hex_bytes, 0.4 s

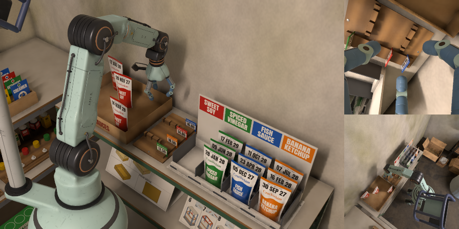R -62 936 1258, 1 100 6, 66 -5 75, 64, tips 0 -40 146, 35 20 147, -35 20 147. Base. Camera 1146, 0 64 77, 100 1 0

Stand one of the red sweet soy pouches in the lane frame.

CAB9288257A482F8228CA800800800800800800800800800800800800
